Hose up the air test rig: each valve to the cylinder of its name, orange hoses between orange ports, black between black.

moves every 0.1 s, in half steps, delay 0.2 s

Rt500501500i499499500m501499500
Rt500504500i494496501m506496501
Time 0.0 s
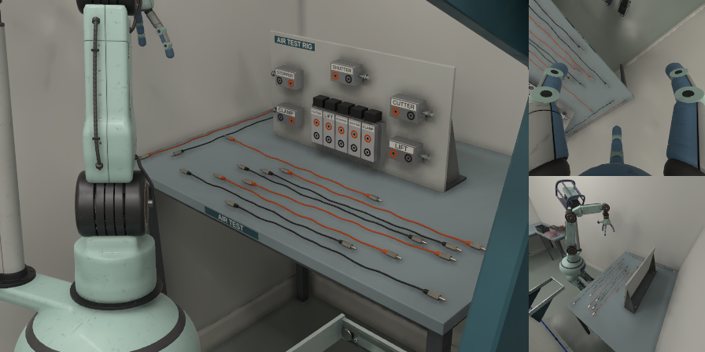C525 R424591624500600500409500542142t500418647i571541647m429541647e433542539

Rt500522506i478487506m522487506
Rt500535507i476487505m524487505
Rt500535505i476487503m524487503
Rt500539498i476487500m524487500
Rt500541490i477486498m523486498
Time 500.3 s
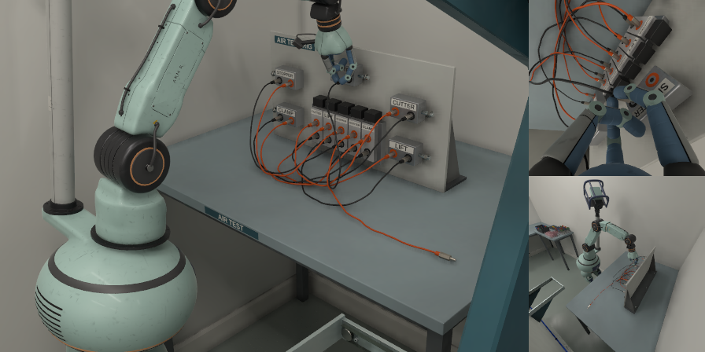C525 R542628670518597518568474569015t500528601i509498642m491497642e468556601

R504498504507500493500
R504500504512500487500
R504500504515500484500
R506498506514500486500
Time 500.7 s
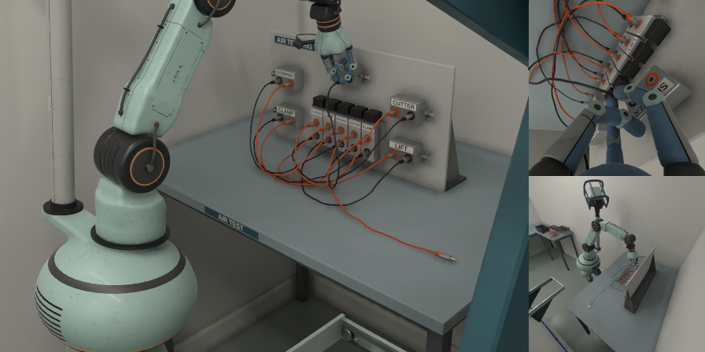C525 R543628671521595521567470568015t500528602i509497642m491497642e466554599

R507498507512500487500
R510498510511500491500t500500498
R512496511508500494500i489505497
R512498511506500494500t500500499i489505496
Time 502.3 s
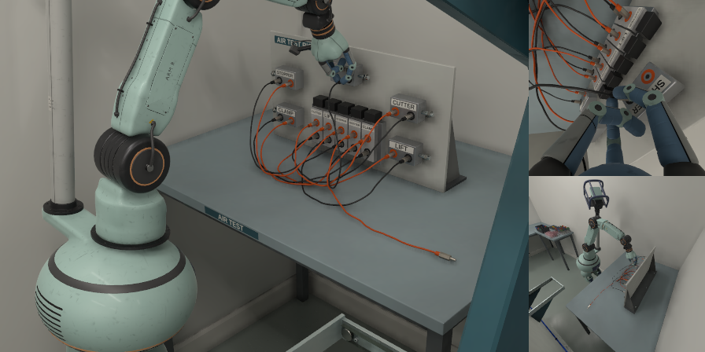C525 R543628671530591530564458564015t500528602i509499643m490499643e462551595

R497498497
hold
hold
Rt500500498i507504499m494504499
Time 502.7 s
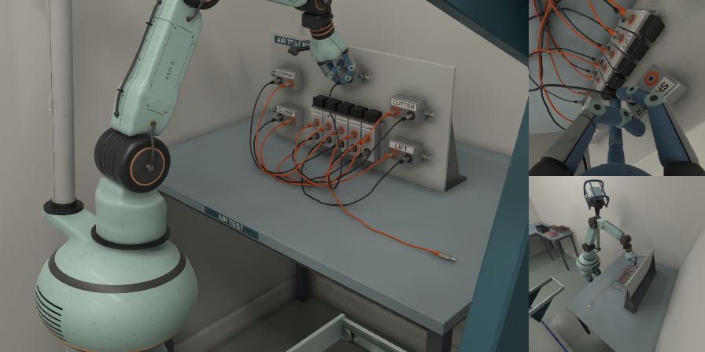C525 R542628670529591529564459565015t500528602i509503644m490503644e461551595

Rm493504499
Ri507504499m493504499
Ri508505501m492505501
Ri503503503m498503503
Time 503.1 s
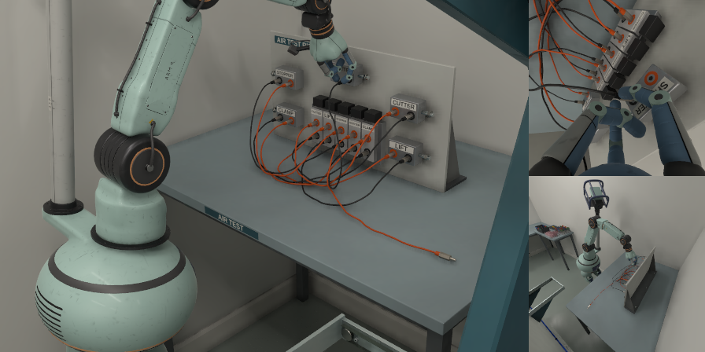C525 R542628670529591529564459565024t500528600i514506642m485506642e461551595

Rt500500501i500502503m501502503
Ri497500502m504500502
Rt500500502i497500502m503500502
hold
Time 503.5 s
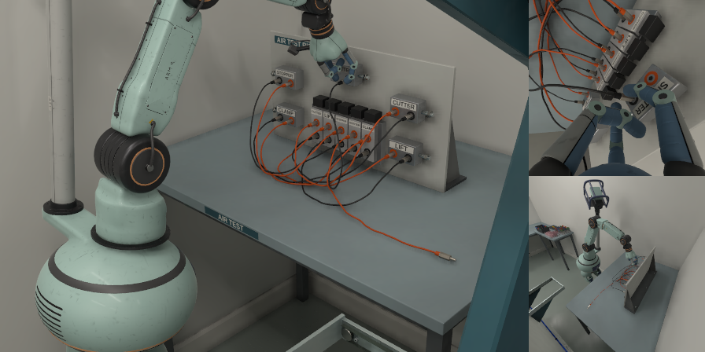C525 R542628670529591529564459565028t500528601i517509645m483509645e461551595

hold
hold
R496504496501502499500
R493508490503502497500
R490508488503502497500
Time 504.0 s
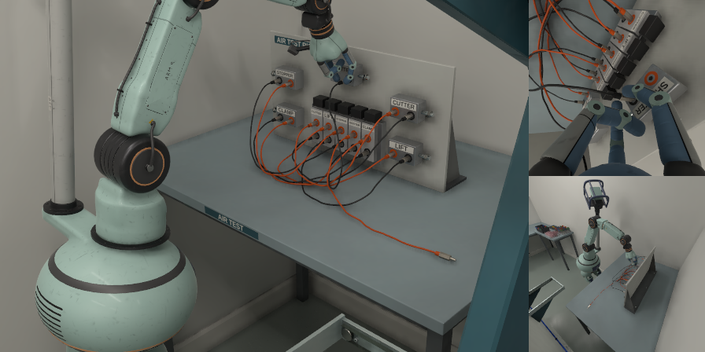C525 R542628670529591529564459565026t500528602i515509647m485509647e461550594

R491508489503502497500
hold
hold
R500502500
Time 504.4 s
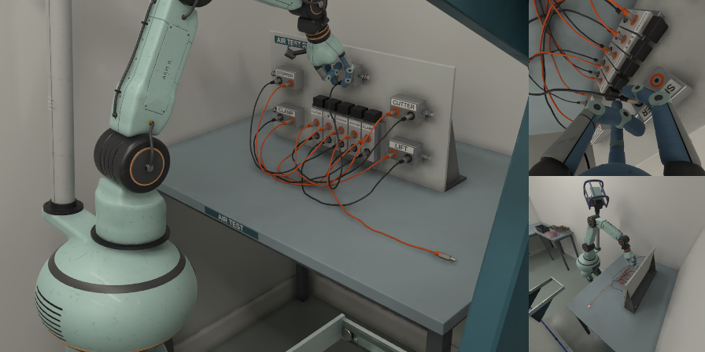C525 R540630667531590531564456563026t500528602i515509647m485509647e459549592

hold
hold
hold
Ri487492493m513492493
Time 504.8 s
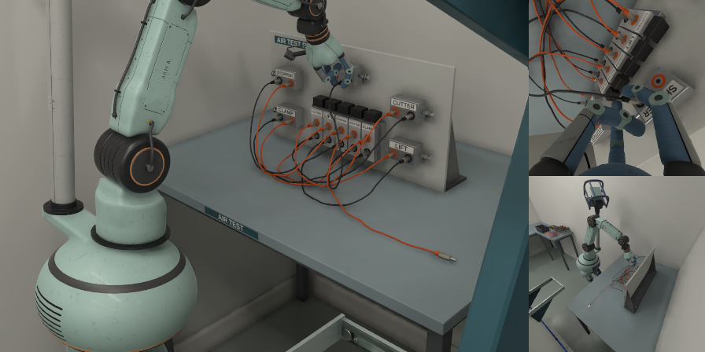C525 R540630667531590531564456563026t500528602i515509647m485509647e459549592

Ri486492492m514492492
Ri487492492m513492492
Ri487493491m512493492
Ri486494490m513493491
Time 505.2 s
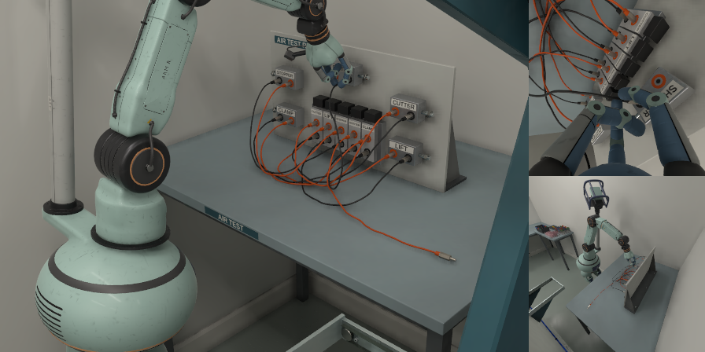C525 R540630667531590531564456563015t500528602i508504643m492504643e459549592

hold
Rt500500498i486495491
Rt500500497i486495491
Rm513494492
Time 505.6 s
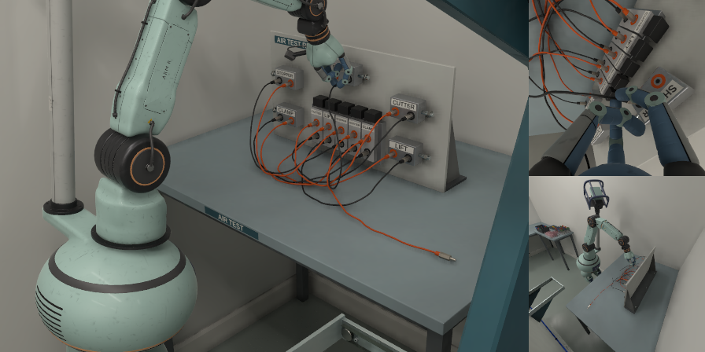C525 R540630668531590531564456563013t500528602i508502642m492502642e459549592

Ri486494491
hold
Rt500500501
Rt500500502i486495491m513495492
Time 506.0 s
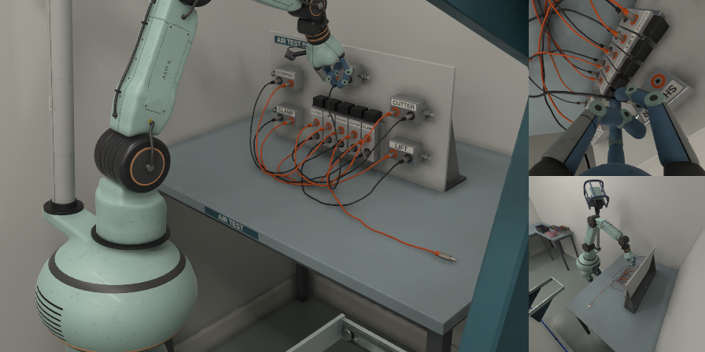C525 R540630668531590531564456563013t500528599i508501642m492501642e459549592

R503496503i487497491
R507496510t500500502i487498492m512498493
R510498512
R513498515t500500498i488500494m511501495
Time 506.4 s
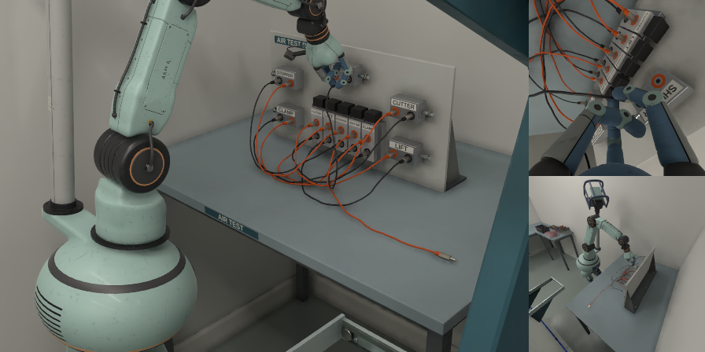C525 R540630668531590531564456563014t500528601i508496641m492497641e459549593

R516500515i489503495m510503496
R517502517
R520502519
R523502522
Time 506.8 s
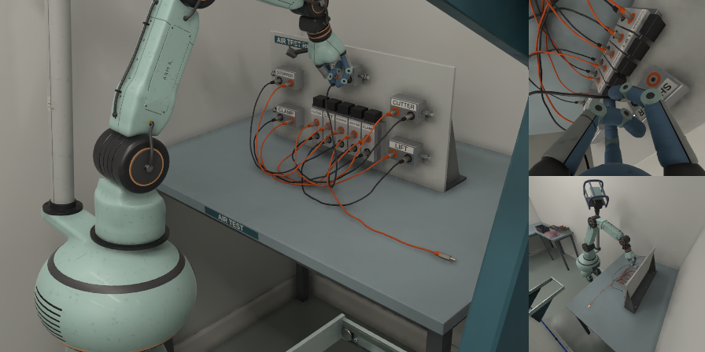C525 R542629669531590530564457563019t500528600i508490637m492491638e461550595

R527504523t500500501
R529506525i490509500
R526506522t500500502i491511501
Rt500500502
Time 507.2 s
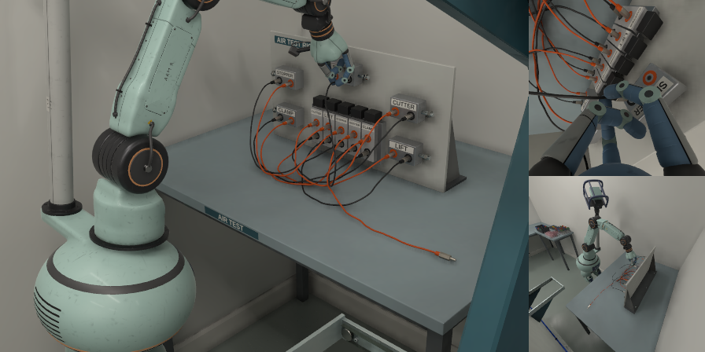C525 R543628671531590530565457563027t500528600i508483633m493484634e463552596

hold
Rt500500498
R522510518
R522514518
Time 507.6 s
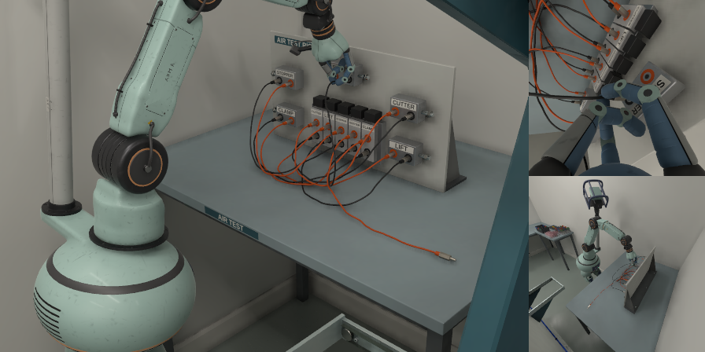C525 R543628672531590530565457563029t500528602i508482632m493482633e463552597

R522518518
R523516519
hold
R520508519
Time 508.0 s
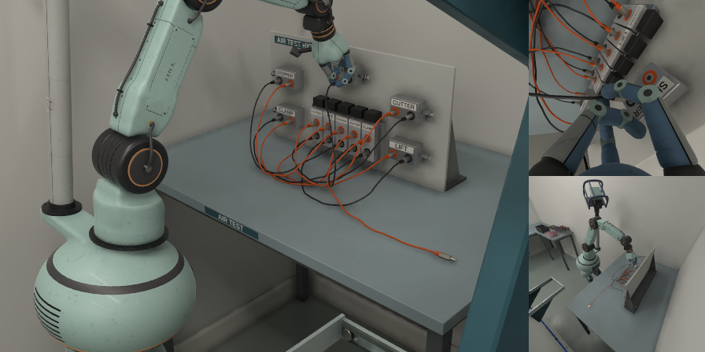C525 R544630671531590530565457563029t500528599i508481632m493482633e463552597

hold
hold
R520504522
hold
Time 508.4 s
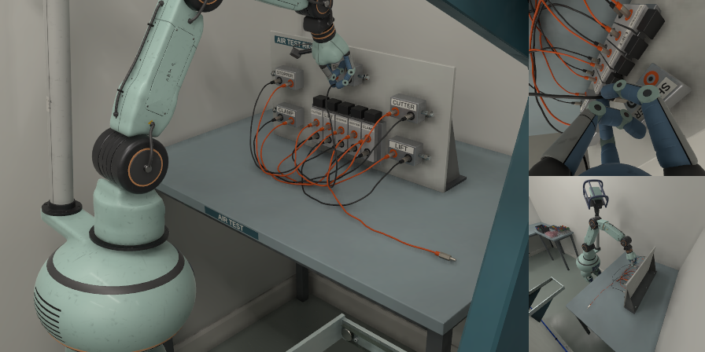C525 R544630671531590530565457563029t500528600i508481632m492482633e463552597

R519504521
hold
Rm512499494
Ri498507503m507490493
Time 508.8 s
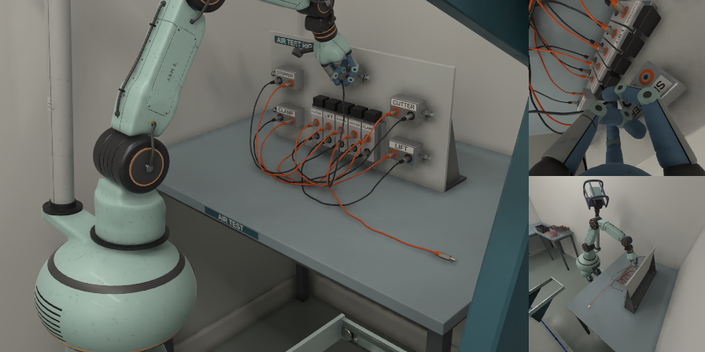C525 R546631674531590530564456563016t500528599i503487633m493502642e464553598

Rt500500501i500507503m506490493
R499500499i500507504m507494495
R490500490t500500502i501508504m507498496
R481498482t500500502m507500497
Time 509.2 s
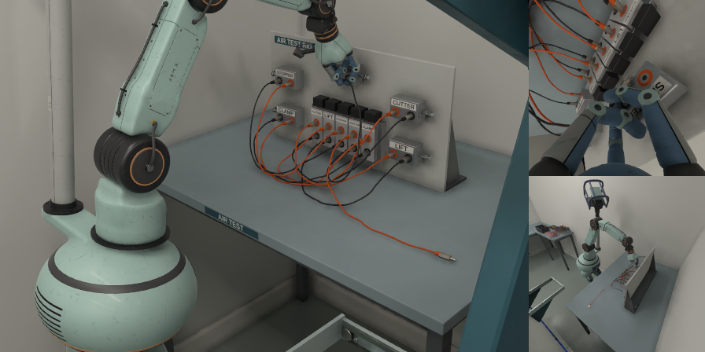C525 R546631674531590531564456563016t500528600i503488633m492501642e464553598

R480498481
R484500485
R488502489
R491500492
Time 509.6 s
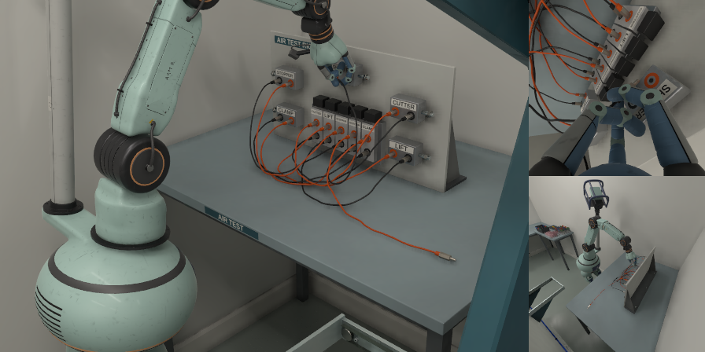C525 R542630670531590531564456563015t500528602i505491636m494506643e461550594

hold
hold
hold
hold
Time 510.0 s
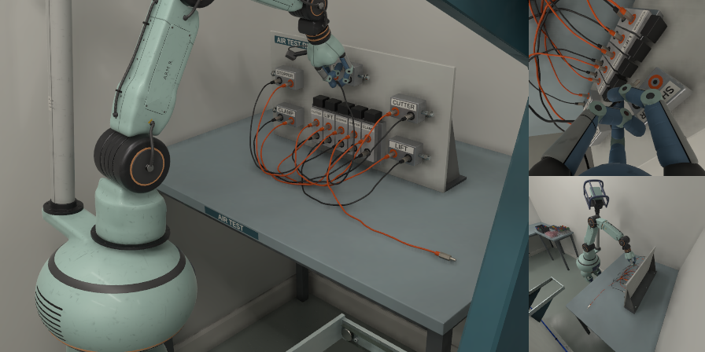C525 R541630669531590531564456563015t500528602i505491636m494506643e460550594

Ri511505507m493504500
Ri512506506m493504499
Ri513506506m493504499
Rt500500498i510508505m492504502
Rt500499497i504509504m495501503
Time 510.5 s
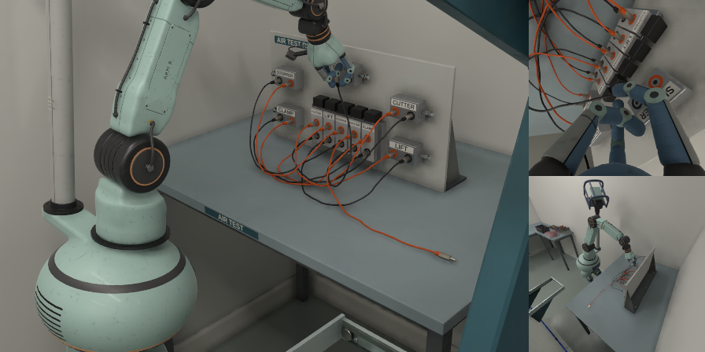C525 R541630669531590531564456563023t500528602i516496642m489509642e460550594

Ri499509503m499499503
Ri496506501m501498502
Ri496504501m501498502
Rt500501501
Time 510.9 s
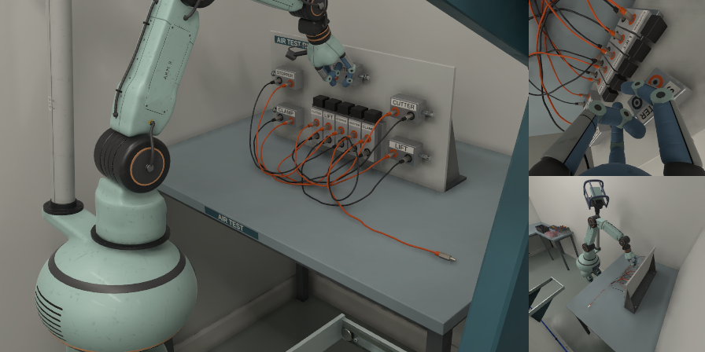C525 R541630669531590531564456563027t500527599i518506646m485510645e460550594

hold
Rt500501502
Rt500500502
Rt500500502
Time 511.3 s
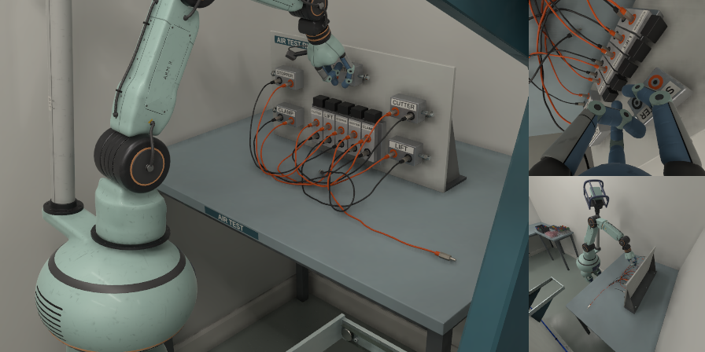C525 R541630669531590531564456563026t500528601i516508646m485509646e460550594

hold
hold
hold
R487498485
R475498468
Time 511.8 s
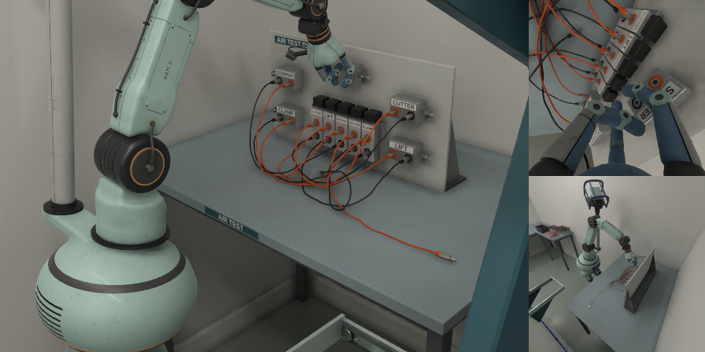C525 R541630669531590531564456563026t500528603i515508646m485509646e460550594

R469496451499496501500
R472498440496488504500
R480504428494478506500
R488508422490472507500
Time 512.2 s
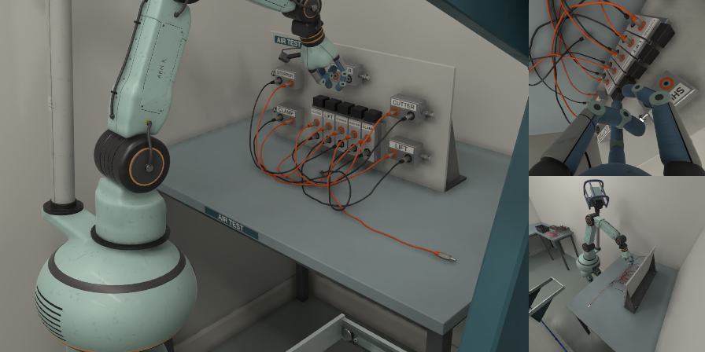C525 R535630659529591531562458566026t500528602i515508646m485509646e454545587

R495510424489468509500
R501514432489468509500
R507518435487468507500
R511522439487468505500
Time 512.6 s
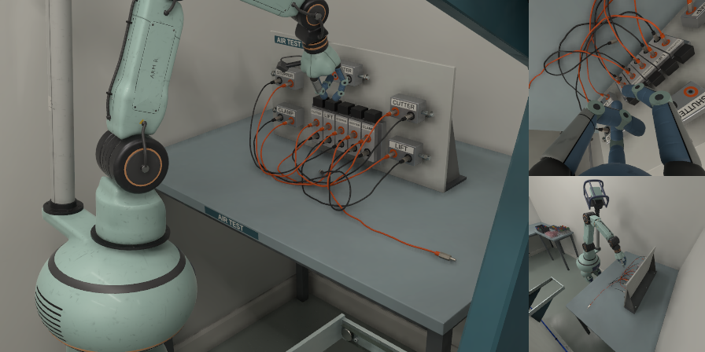C525 R533632643517594530547466581026t500528603i515508646m485509646e452544582

R514524442487468505500
R516528443486468503500
R519532446486468503500
R520538450486468503500
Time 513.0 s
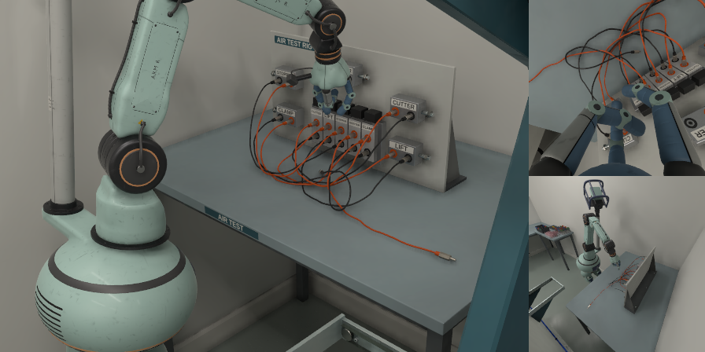C525 R536638630507597524527475593026t500528602i515508646m485508646e457545582

R524548454486468503500
R526554458487468502500
R526560467487470499500
R522562480490476499500
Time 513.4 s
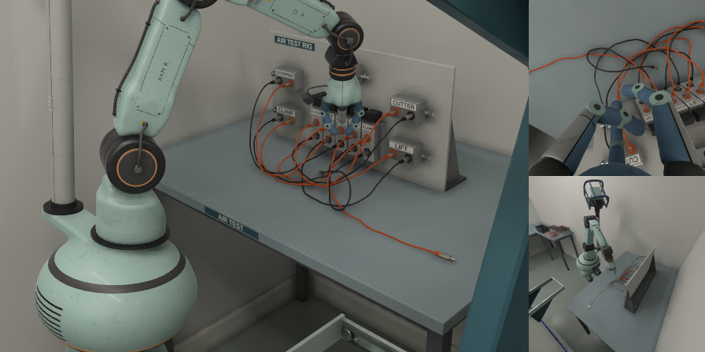C525 R541648619500599516503484599026t500528603i515508646m485508646e466549583

R517558488493486499500
R513550495
R508540500499498499500
R507530501
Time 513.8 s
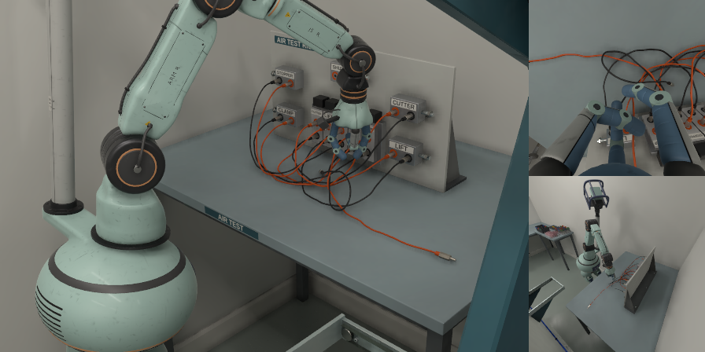C525 R545660616499599511491489599026t500528602i515508646m485508646e474554586

R503514503
R501504501
R500500500
hold
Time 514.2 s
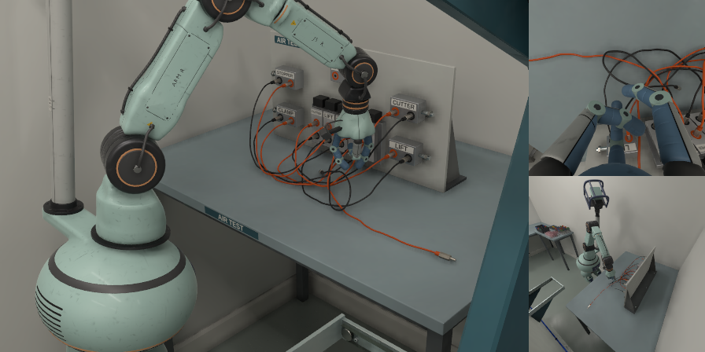C525 R546664616499599510490490599026t500528602i515508646m485509646e477556587

R499502501
R496514504500490500500
R490530507500482500500
R492540509500480500500
R493542507500484500500
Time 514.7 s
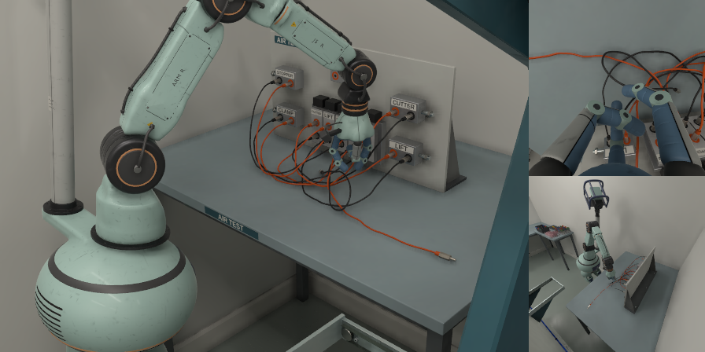C525 R544668617498599510483490598026t500528603i515508646m485509646e478557587

R496536504501492501500
R497526503
R499514499
R500504500
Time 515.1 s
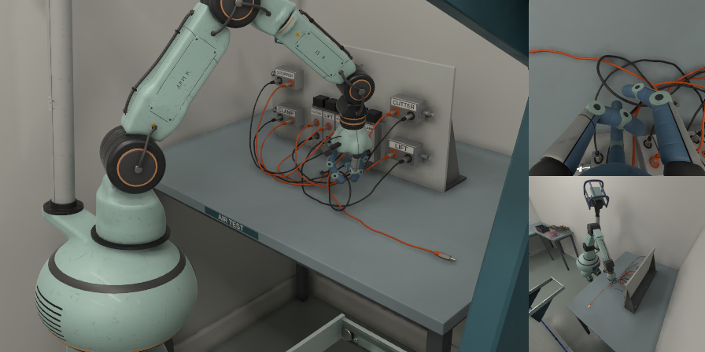C525 R543676618497599510476489596026t500528602i515508646m485508646e481560589

R500500500
hold
Ri496498500m504498500
Ri494497498m506497498
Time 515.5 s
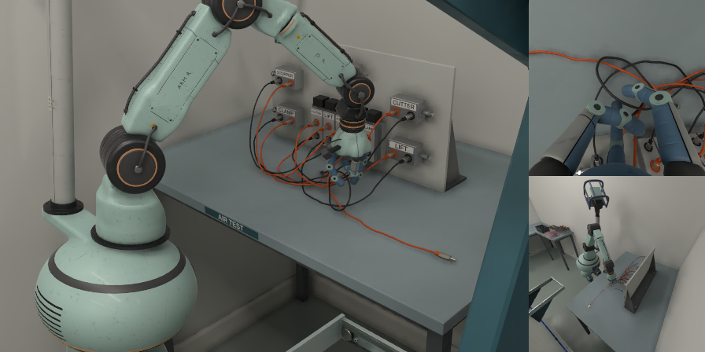C525 R543676618497599511476489597026t500528603i515508646m485509646e481560589

Ri494497498m506497498
Ri494497498m506496498
Ri494497498m506497498
Ri494497498m506497498
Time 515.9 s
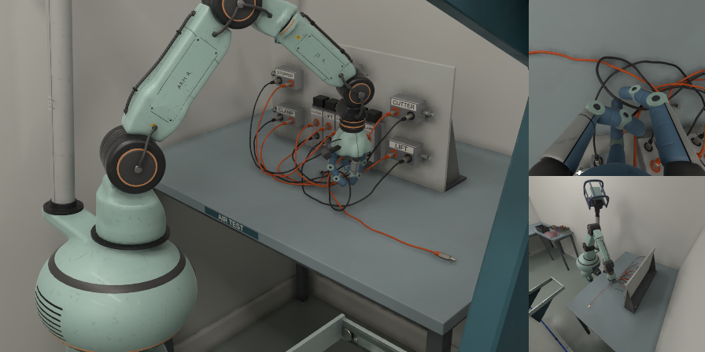C525 R543676618497599511476489597017t500528603i509505645m491505645e481560589

Rt500500498i494497497m506497497
Rt500499498i494497497m506497497
hold
Rt500500499i495498498m505498498
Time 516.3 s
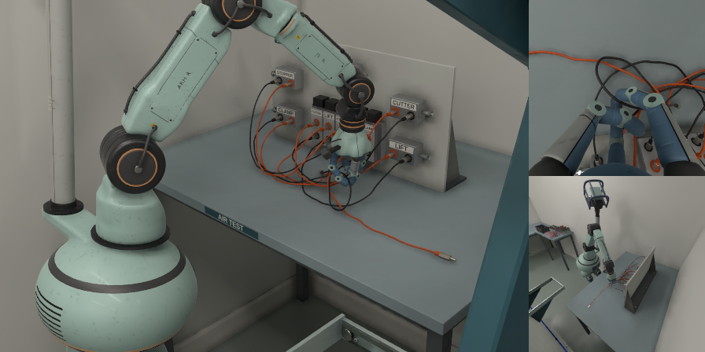C525 R543676618497599511476489597011t500528601i506502643m495502643e481560589

hold
Rt500501500
hold
R500498500t500499499
R501486499t500499500
R500472497t500499500
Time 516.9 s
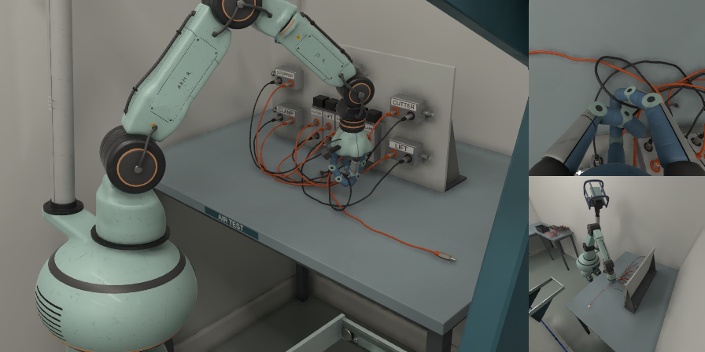C525 R543676618497599511476489597011t500528600i506501644m495501644e481560589

R498458496t500499499
R497448497t500500498
R496442499t500500499
R493440499
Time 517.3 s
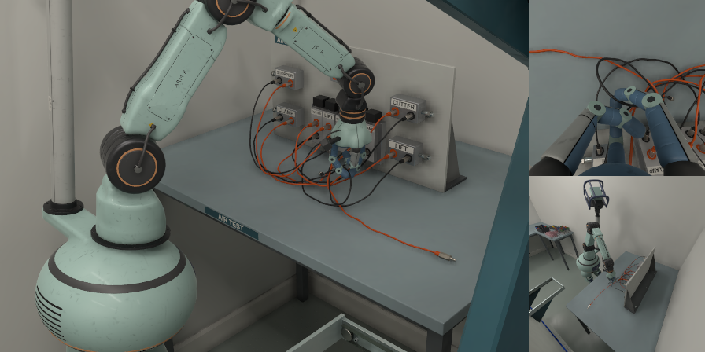C525 R543667617497599511476489597010t500527599i506501644m495501644e477556587

R490440499t500500501
R489440500t500501502
R486440503t500500501
R482442505500498500500t500500499
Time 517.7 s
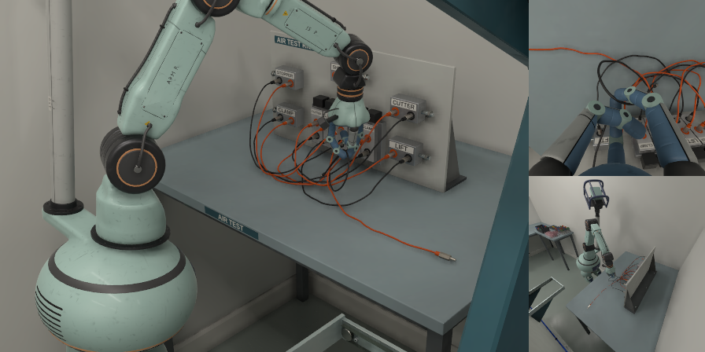C525 R541654617497599511476489597010t500527600i506501644m495501644e470552585

R479442508500492500500t500499499
R478442509499488501500t500499499
R475444512499484501500t500499499
R473448513500482500500t500500499
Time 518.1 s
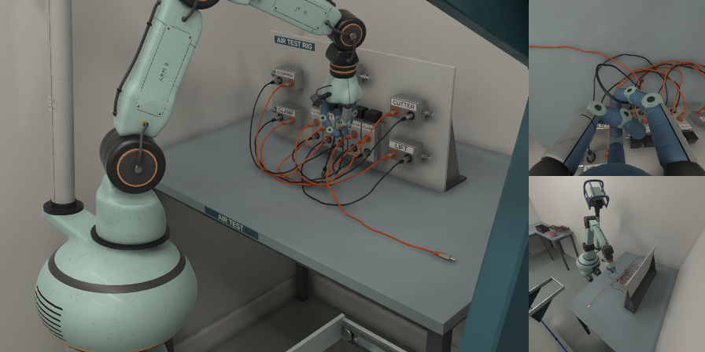C525 R537641618497599510471489595010t500527599i506501644m495501644e463548583

R472448515500482500500
R469450515500482500500
R471456516500484500500t500501502
R473464516500488500500
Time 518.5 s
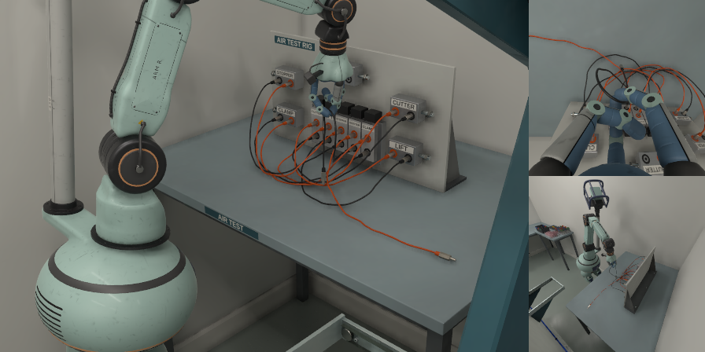C525 R530629621496599509458490590010t500527598i506501644m495501644e456545582

R478472512499492501500
R483480509500494503500t500499499
R492490506t500499499
Rt500499499
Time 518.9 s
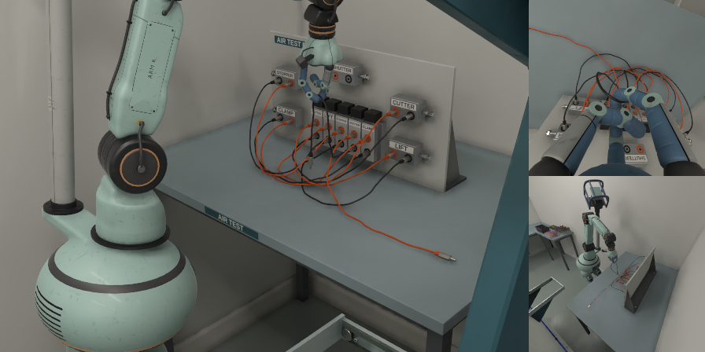C525 R525623624495599509452490587010t500528600i506501644m495501644e452544581

R500500500500500500500t500500499
hold
hold
Rt500500501
